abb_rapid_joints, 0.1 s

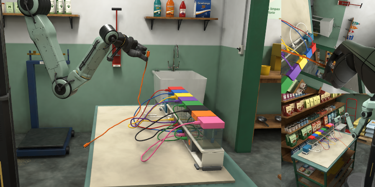R joints 35 14 131 52 -92 -101, 596 -149 422, 84 -26 -47, 30 95 -1, 0, tips 24 46 129, 25 63 132, 8 54 76, -13 52 67. Torso joints 821. Base. Camera 31 -1440 595, 37 90 -24, 93 -37 2
MoveAbsJ [35.2,14.1,131.3,51.9,-92.2,-101.3], vmax, fine, tool0;
g_MoveTo 0.0;
Set_thumb [24.0,46.4,129.4];
Set_index [24.9,63.1,131.9];
Set_middle [8.2,54.1,75.9];
Set_ring [-13.5,51.6,67.2];
Set_torso [821.2];
Set_base [0.0,0.0,0.0];

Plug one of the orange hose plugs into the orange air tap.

MoveAbsJ [33.6,17.1,130.8,53.9,-92.2,-101.2], vmax, fine, tool0;
Set_thumb [27.0,74.9,109.4];
Set_index [31.9,36.0,108.9];
Set_middle [8.2,54.1,76.0];
Set_ring [-13.5,51.6,67.3];
Set_base [0.1,0.0,0.0];
